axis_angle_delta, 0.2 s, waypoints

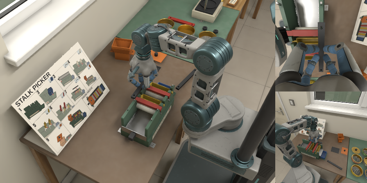R 431 76 181, 0 0 -100, 70 -71 0, 22, tips 0 -20 155, 21 0 156, 0 21 157, -20 0 157. Camera 43 846 1115, 31 -58 -75, -88 -47 0

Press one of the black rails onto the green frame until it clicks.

position: 0.0 -0.1 -0.6; rotation: -0.02 0.00 1.00 0.5; gripper: 0.8; thumb: 0.0 3.1 -2.2; index: -4.8 0.0 -4.2; middle: 0.0 -4.9 -4.3; ring: 4.9 0.0 -4.3
